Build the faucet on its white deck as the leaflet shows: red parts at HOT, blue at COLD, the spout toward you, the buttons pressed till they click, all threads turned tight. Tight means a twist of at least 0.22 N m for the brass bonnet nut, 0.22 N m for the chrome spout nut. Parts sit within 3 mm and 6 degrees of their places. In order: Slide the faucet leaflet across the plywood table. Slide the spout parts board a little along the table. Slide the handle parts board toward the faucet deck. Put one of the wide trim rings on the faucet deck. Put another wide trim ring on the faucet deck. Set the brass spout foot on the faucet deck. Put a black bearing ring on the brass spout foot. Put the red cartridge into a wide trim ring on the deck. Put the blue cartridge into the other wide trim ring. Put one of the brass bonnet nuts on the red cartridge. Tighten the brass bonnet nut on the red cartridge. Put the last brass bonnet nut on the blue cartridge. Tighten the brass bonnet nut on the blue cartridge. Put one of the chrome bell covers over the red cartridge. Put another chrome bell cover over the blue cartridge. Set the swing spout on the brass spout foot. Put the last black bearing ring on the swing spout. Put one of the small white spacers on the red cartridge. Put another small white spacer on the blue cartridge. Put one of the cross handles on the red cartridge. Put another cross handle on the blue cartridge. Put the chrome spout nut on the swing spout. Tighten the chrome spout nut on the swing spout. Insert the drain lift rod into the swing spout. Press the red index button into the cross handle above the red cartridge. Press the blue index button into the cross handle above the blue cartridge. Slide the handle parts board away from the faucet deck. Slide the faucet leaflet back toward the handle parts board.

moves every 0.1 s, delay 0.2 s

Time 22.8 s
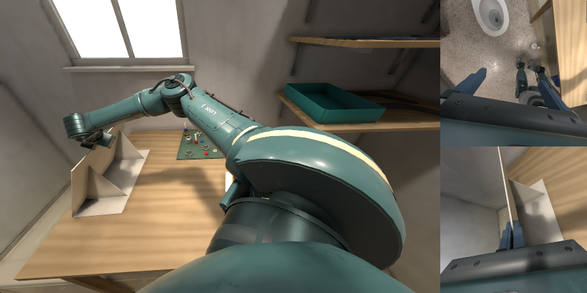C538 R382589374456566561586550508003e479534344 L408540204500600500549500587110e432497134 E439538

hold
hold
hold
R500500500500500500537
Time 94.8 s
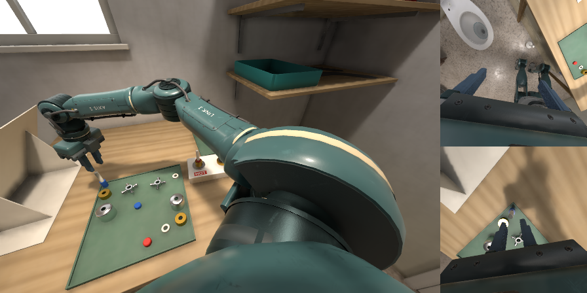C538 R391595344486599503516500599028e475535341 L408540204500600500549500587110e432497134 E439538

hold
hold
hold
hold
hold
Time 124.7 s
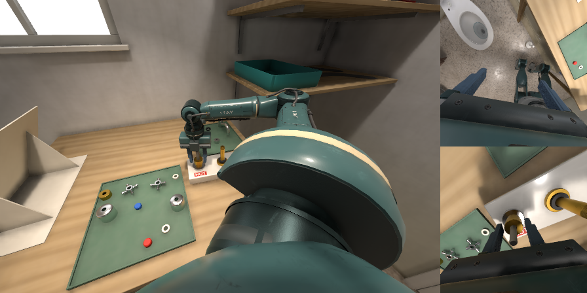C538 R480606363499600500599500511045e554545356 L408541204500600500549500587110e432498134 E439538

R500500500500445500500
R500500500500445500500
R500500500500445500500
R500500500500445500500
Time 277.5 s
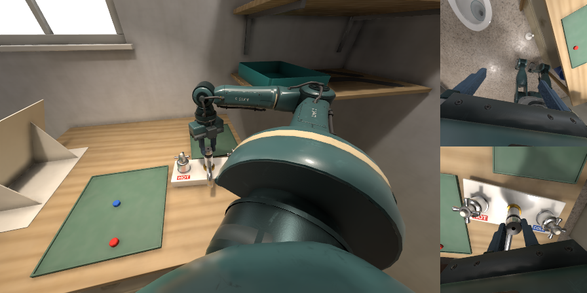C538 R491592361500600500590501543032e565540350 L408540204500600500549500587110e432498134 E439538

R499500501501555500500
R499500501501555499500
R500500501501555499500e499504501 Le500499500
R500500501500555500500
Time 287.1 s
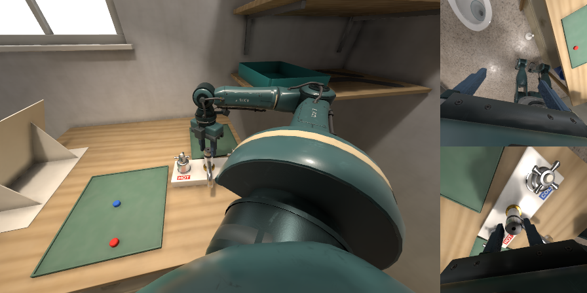C538 R491593361499600500586501448042e565540350 L408540204500600500549500587110e432497134 E439538

R500500500500445500500
R500500500500445500500
R499500500500445500500
R499500500500445500500e499503502
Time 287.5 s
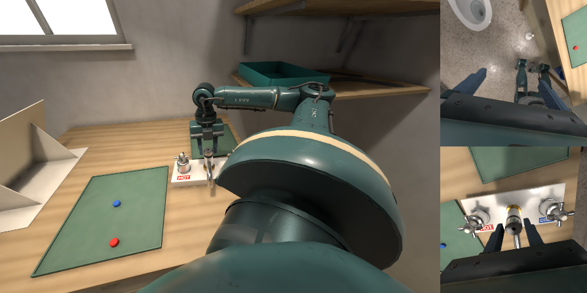C538 R491593361500600500596500528042e565540350 L408540204500600500549500587110e432497134 E439538

R500500500500445500500
R501500500500446500500
R501500500500446500500
R500500500500445500500
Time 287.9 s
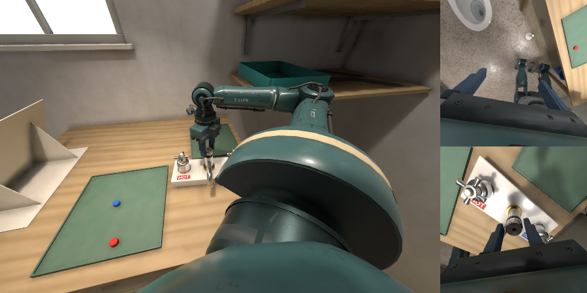C538 R490593361500600500544500590042e565541351 L408540204500600500549500587110e432497134 E439538

R500500500500445500500
R500500500500445500500
R500500500500445500500
R500500500500445500500
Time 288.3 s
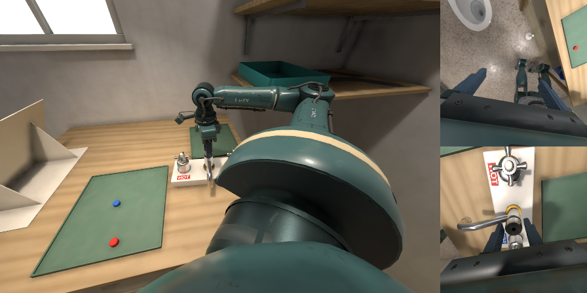C538 R490593361500600501465499594042e565540351 L408540204500600500549500587110e432497134 E439538

R500500500500445500500
R500500500500445500500
R500500500500445500500
R500500500500445500500
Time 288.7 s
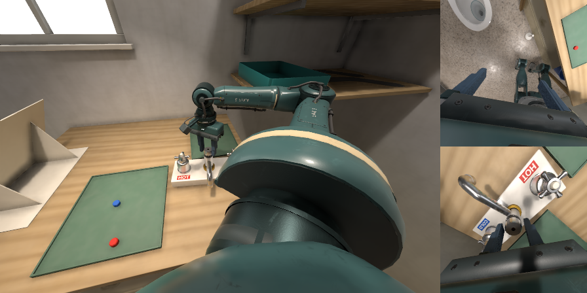C538 R490593361499600501407499537042e565540350 L408540204500600500549500587110e432497134 E439538

R500500500500445499500e499504501 Le500499500
R500500500500446499500
R500499500500446500500
R501500500500445500500
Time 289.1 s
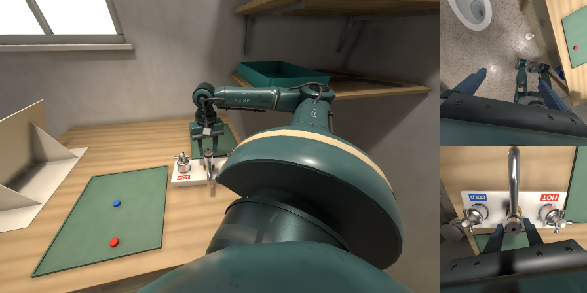C538 R490593361499600501410500457042e565541350 L408540204500600500549500587110e432497134 E439538

R500500500500448500500
R500500500500468500500
R500500500500489500500
R500500500
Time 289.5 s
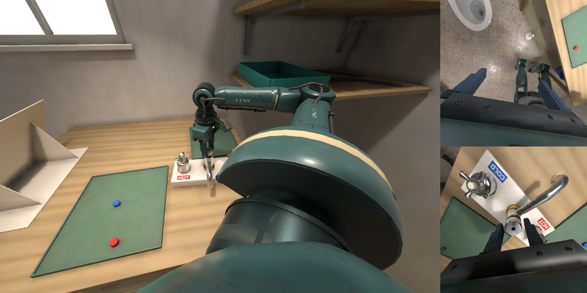C538 R491593361499600501464500407042e565541350 L408540204500600500549500587110e432497134 E439538

hold
R500500500500500500460
R500500500500500500460
R500500500500500500460
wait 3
R500500500500500500461
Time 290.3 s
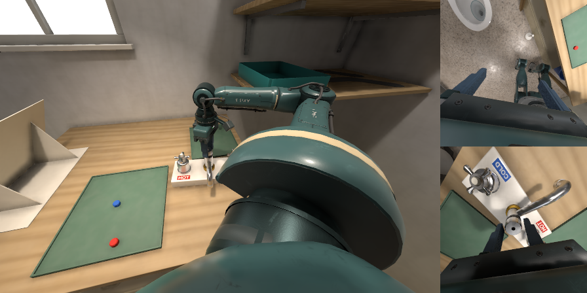C538 R491593361499600501468500405042e566541350 L408540204500600500549500587110e432497134 E439538

hold
R500500500500504500500
R500500500500523500500
R500500500500543500500
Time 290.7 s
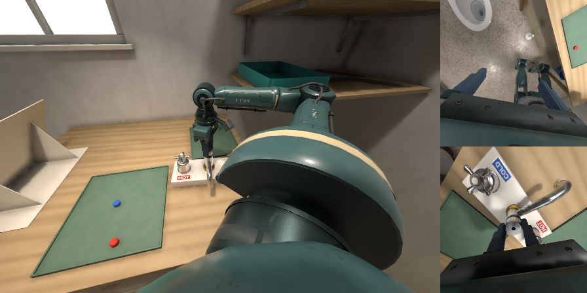C538 R491593361499600501468501405033e565541350 L408540204500600500549500587110e432497134 E439538

R500500500500553500500
R499500500500555500500
R499500500500555500500
R499500500500555500500
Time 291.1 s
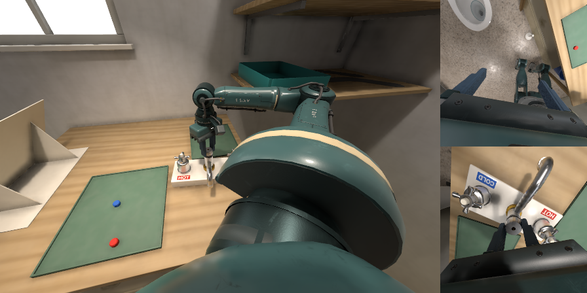C538 R491593361499600501424500435033e565541350 L408540204500600500549500587110e432497134 E439538

R499500500500555500500
R499500500500555500500
R499500500500555501500
R499500500500555501500
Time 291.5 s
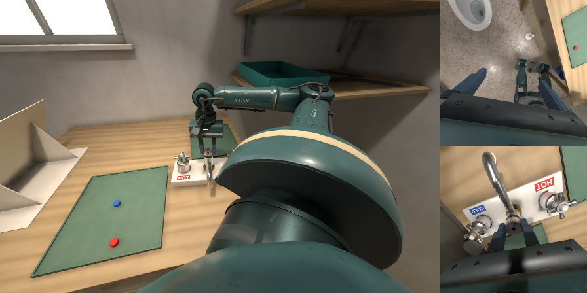C538 R491593361500600501401500512033e565540351 L408540204500600500549500587110e432497134 E439538

R499500500500555500500
R499500500501555500500
R499500500501555500500
R499500500501555501500e501503501
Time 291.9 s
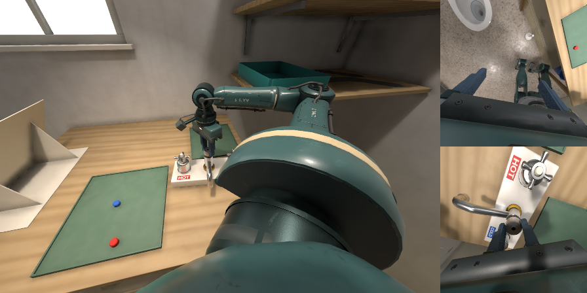C538 R491593361500600500442500581033e565540351 L408540204500600500549500587110e432497134 E439538

R499500500501555501500
R499500500501555501500
R499500500501555501500
R499500501501555500500
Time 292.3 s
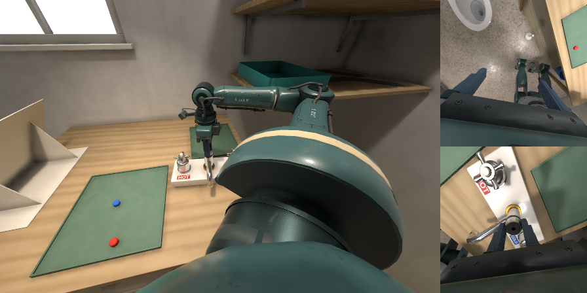C538 R491592361500600500520500598033e565541351 L408540204500600500549500587110e432497134 E439538

R499500501501555500500
R499500501501555500500
R499500501501555500500
R499500501501555500500
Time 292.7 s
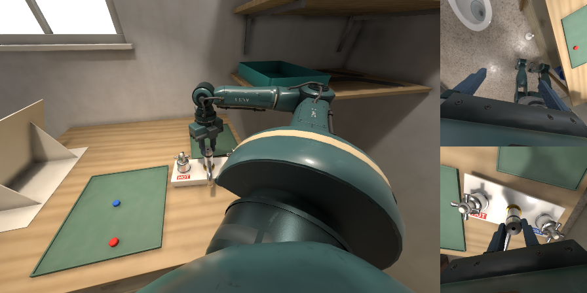C538 R491593361500600500586500552033e565540351 L408540204500600500549500587110e432497134 E439538

R499500501501555500500
R500500501501555500500
R500500501501555500500
R500500500500556500500
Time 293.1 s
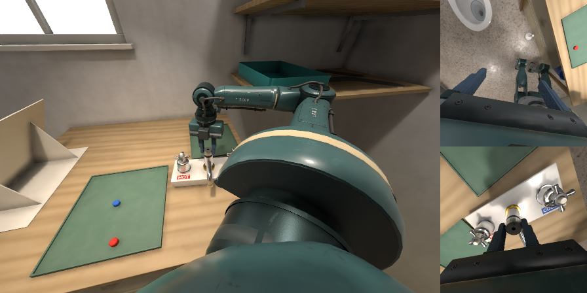C538 R491593361499600500596501472033e565540350 L408540204500600500549500587110e432497134 E439538

R500500500500556500500
R500500500500551500500
R500500500500532500500
hold
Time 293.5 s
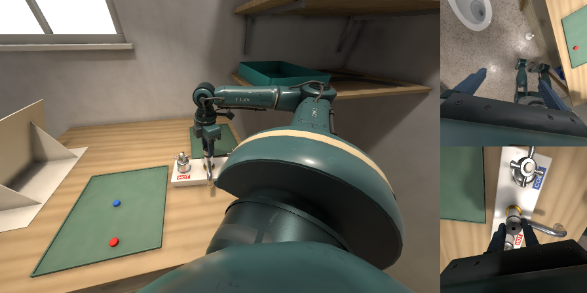C538 R491593361499600500544501410033e565540350 L408540204500600500549500587110e432497134 E439538

R500500500500502500500
hold
hold
R500500500500500500510
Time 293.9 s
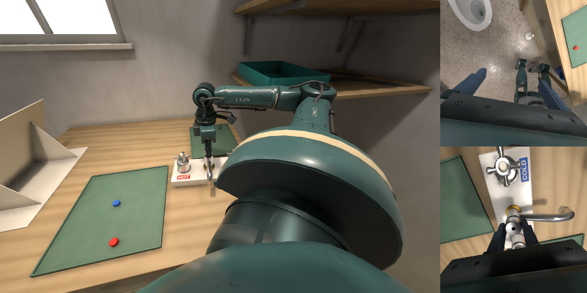C538 R491593361499600500517500401033e565539350 L408540204500600500549500587110e432497134 E439538

R500500500500500500509
hold
hold
R500500500500496500500
R500500500500477500500
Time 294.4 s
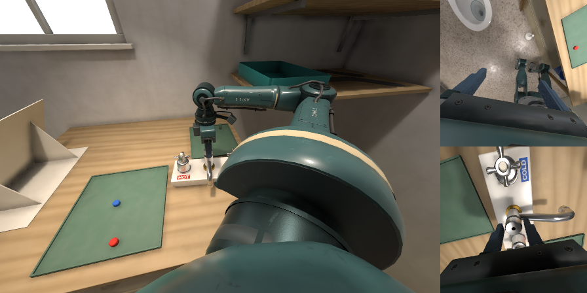C538 R491593361499600500517501401042e565539350 L408540204500600500549500587110e432497134 E439538

R500500500500457500500
R500500500500447500500
R500500500500445500500
R499500500500445500500
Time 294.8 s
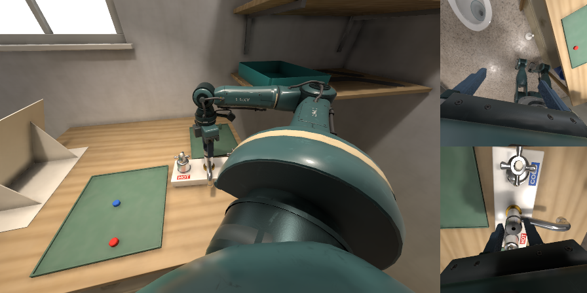C538 R491593361499600500549501413042e565539350 L408540204500600500549500587110e432497134 E439538

R499500501500445500500
R500500500500445500500
R500500500500445500500
R500500500500445500500
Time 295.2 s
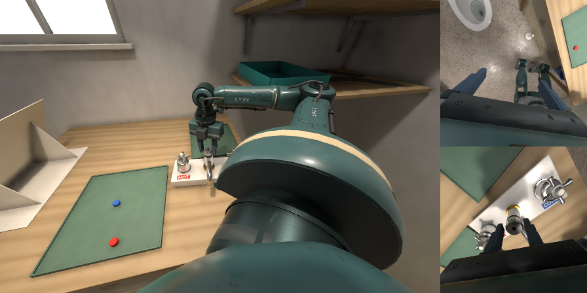C538 R490593361499600500597501476042e565539350 L408540204500600500549500587110e432497134 E439538

R500500500500445500500
R500500500500445500500
R500500500500445500500
R500500500500445500500
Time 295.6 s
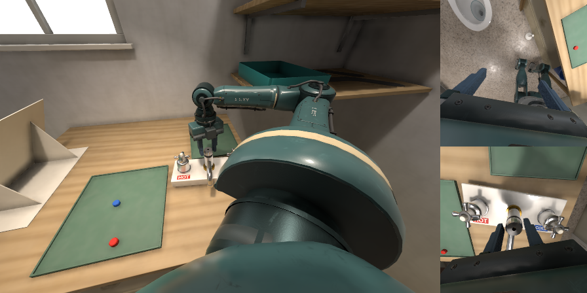C538 R490593361500600500583500555042e565539350 L408540204500600500549500587110e432497134 E439538

R500500500500445500500
R500500500500445500500
R500500500500445500500
R500500500500445500500
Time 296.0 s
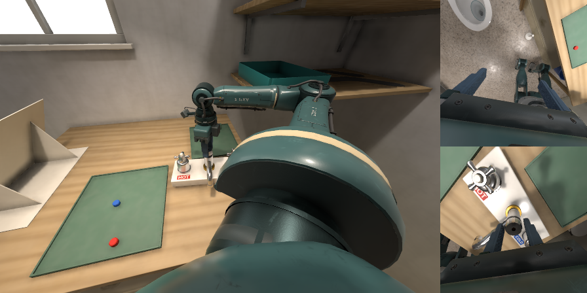C538 R490593361500600500516500599042e565539350 L408540204500600500549500587110e432497134 E439538

R500500500500445500500
R500500499500446500500
R500500499500446500500e500503501
R500500500500445499500
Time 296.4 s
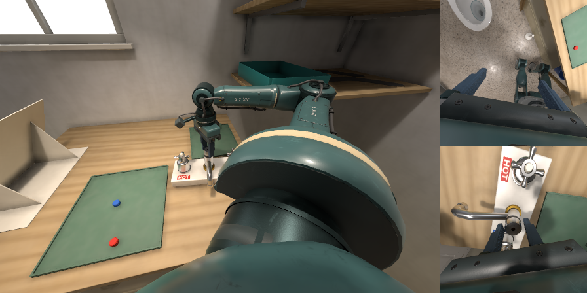C538 R490593361499600501438499578042e565539350 L408540204500600500549500587110e432497134 E439538

R500500501500445500500
R500500500500445500500
R500500500500445500500
R500500500500445499500
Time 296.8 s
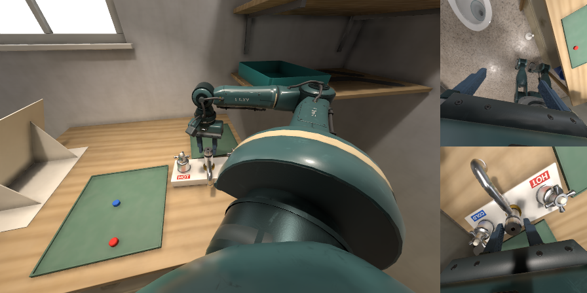C538 R490593361499600501400499508042e565539350 L408540204500600500549500587110e432497134 E439538

R500500500500445499500
R500500500500445500500
R501500500500449500500
R501500500500468500500
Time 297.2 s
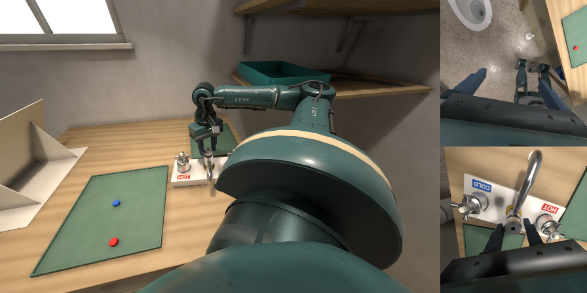C538 R490593361500600501427500432042e565539350 L408540204500600500549500587110e432497134 E439538

R500500500500488500500
hold
hold
R500500500500501500460
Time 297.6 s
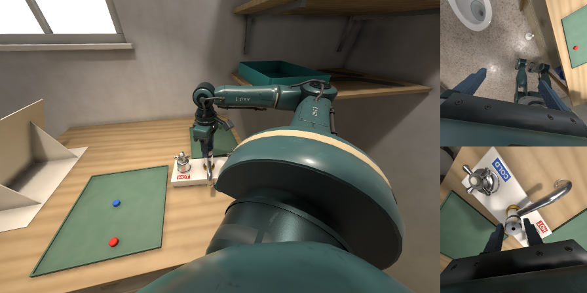C538 R491593361499600501468501405042e565539350 L408540204500600500549500587110e432497134 E439538

R500500500500501500460
R500500500500500500460
hold
R500500500500504500500
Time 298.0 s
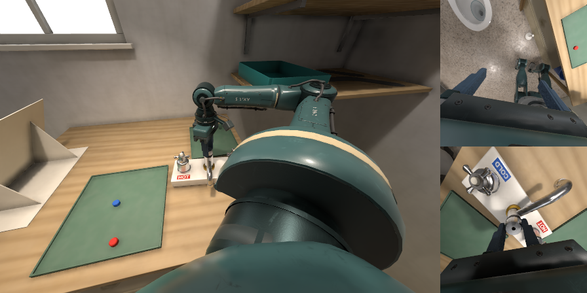C538 R491593361499600501467501405033e565539350 L408540204500600500549500587110e432497134 E439538

R500500500500523500500
R500500500500543500500
R500500500500553500500
R500500500500555500500
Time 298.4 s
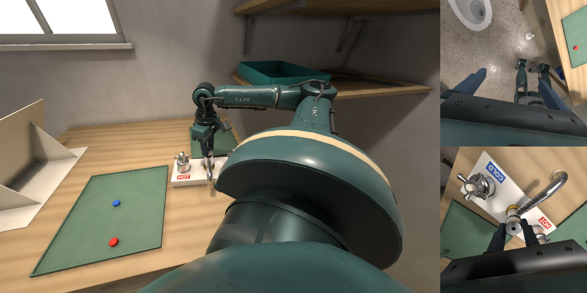C538 R491593361499600501446501416033e565539350 L408540204500600500549500587110e432497134 E439538

R500500500500555500500
R499500500500555500500
R499500499500555501500
R499500499500555501500e500502501
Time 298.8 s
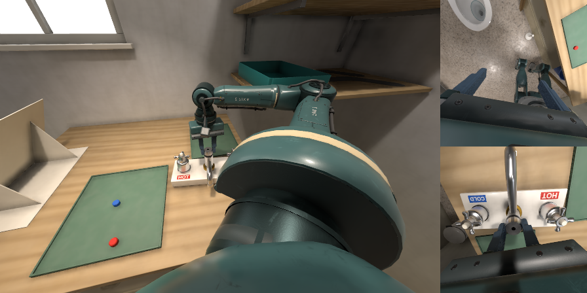C538 R491593361500600501402500481033e565539350 L408540204500600500549500587110e432497134 E439538

R499500500500555501500
R499500500500555501500
R499500500501555501500
R499500500501555500500
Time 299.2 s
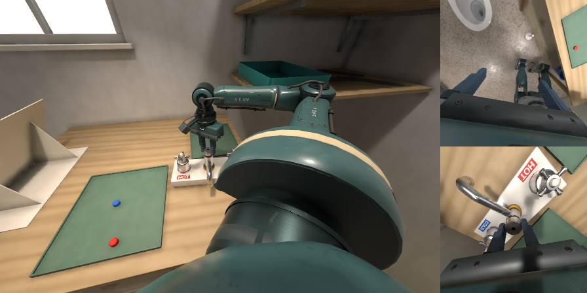C538 R491593361500600500420500560033e565539350 L408540204500600500549500587110e432497134 E439538

R499500500501555500500
R499500500501555501500
R499500500501555501500
R499500500501555501500
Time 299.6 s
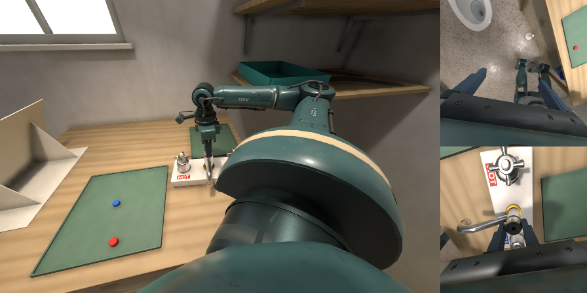C538 R491593361500600500489500599033e565539351 L408540204500600500549500587110e432497134 E439538

R499500500501555500500
R499500501501555500500
R499500501501555500500
R499500501501555500500
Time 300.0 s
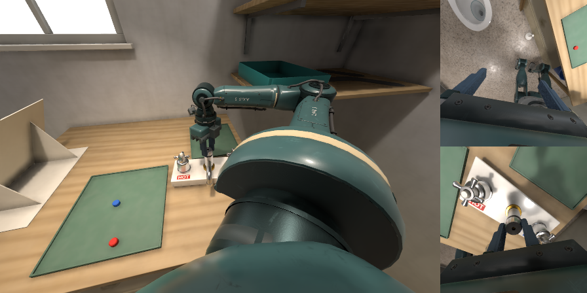C538 R491593361500600500566500575033e565539350 L408540204500600500549500587110e432497134 E439538

R499500501501555500500e501504502
R499500501501555500500
R499500501501555500500
R500500500500556500500
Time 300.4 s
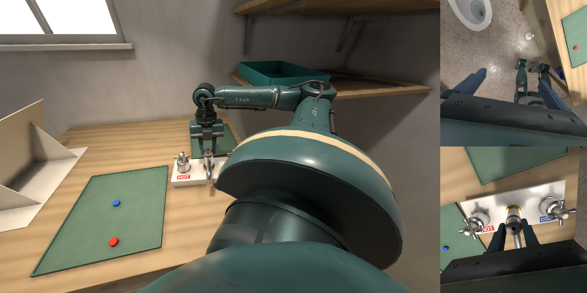C538 R491593361499600500600501503033e565539350 L408540204500600500549500587110e432497134 E439538

R499500500500556500500
R499500500500556500500
R500500501500557500500
R500500500500553500500
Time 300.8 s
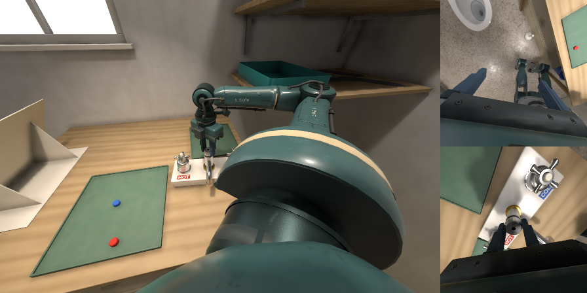C538 R491593361500600500571501430034e565539350 L408540204500600500549500587110e432497134 E439538

R500500500500534500500
hold
hold
hold
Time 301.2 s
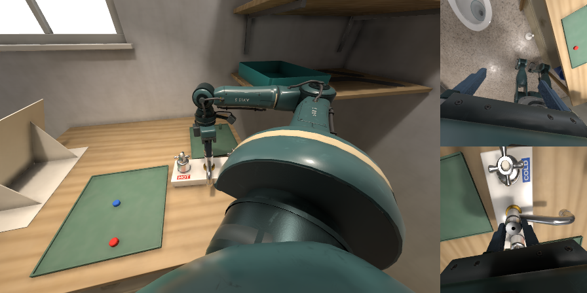C538 R491593361500600500520500402033e565539350 L408540204500600500549500587110e432497134 E439538

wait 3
R501500501
hold
hold
R501500501500502500510
R501500501500502500509
R501500500
hold
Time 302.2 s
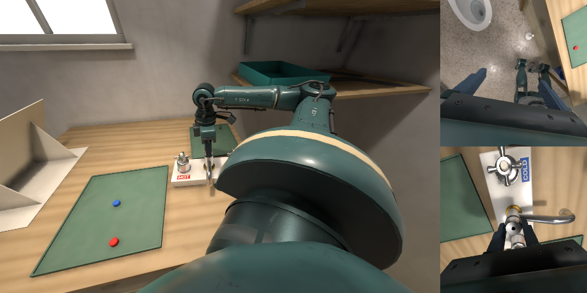C538 R491593361500600500518500402037e565539350 L408540204500600500549500587110e432497134 E439538

hold
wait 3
R499500500
hold
hold
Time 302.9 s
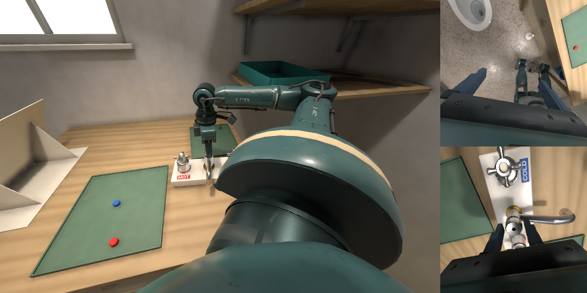C538 R491593361500600500517500402042e565539350 L408540204500600500549500587110e432497134 E439538

hold
R499486502500499500500
R498473505501496499488
R497477515501491497500
R495488525501486495500
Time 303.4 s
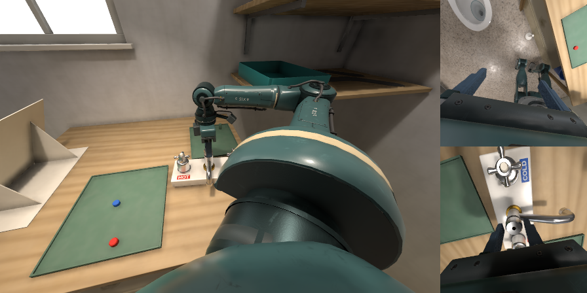C538 R491591362499600500518500402042e565539350 L408540204500600500549500587110e432497134 E439538

R493496529502484494500
R492500530503484494500
R493503530503484494500
R493504530503484494500
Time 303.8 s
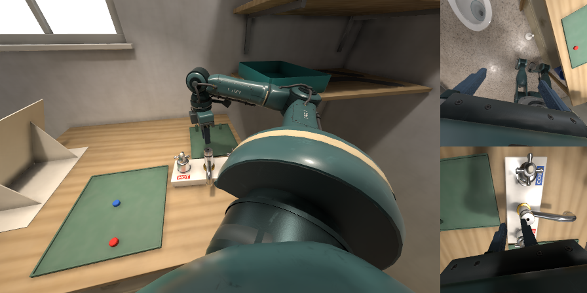C538 R489584371506600503536500407030e558544354 L408540204500600500549500587110e432497134 E439538

R493504531504483495500
R492504531504483495500e483504505
R493504530504484495500
R492503531505484496500
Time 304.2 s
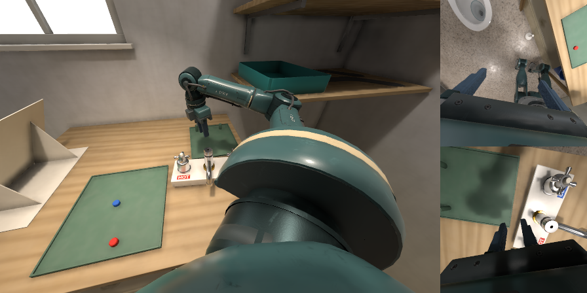C538 R485585384512599509558500418030e548549358 L408540204500600500549500587110e432497134 E439538

R492503531505483496500
R492503531505483496500
R491504531506484496500
R491504531506484497500
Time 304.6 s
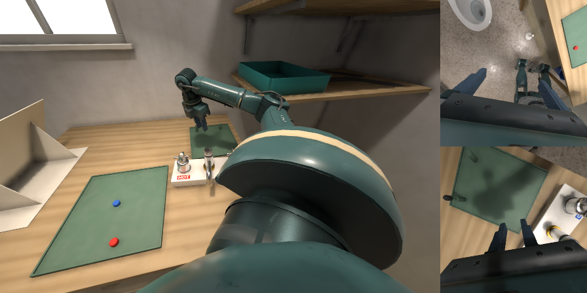C538 R482587397516597519576500435030e541550359 L408540204500600500549500587110e432497134 E439538

R491503531506483497500
R491503531506483498500
R490503531506483498500
R491503531506483498500
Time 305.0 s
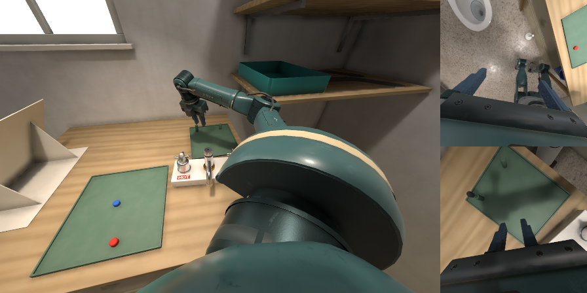C538 R478588411515594530590500456030e535552360 L408540204500600500549500587110e432497134 E439538

R490503531507483499500
R490503531507484500500
R489503530506484500500
R489503530506483500500
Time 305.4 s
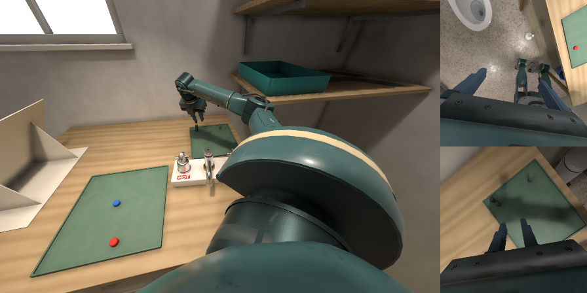C538 R474590425509590542598500480030e531552360 L408540204500600500549500587110e432497134 E439538

R489504531507483500500
R490506530507484500500
R491510525506486501500
R492512519504489501500
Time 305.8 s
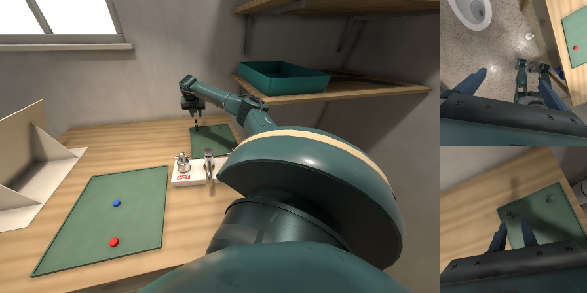C538 R470591438498586551600500504030e526553360 L408540204500600500549500587110e432497134 E439538

R496508511502494501500
hold
hold
hold
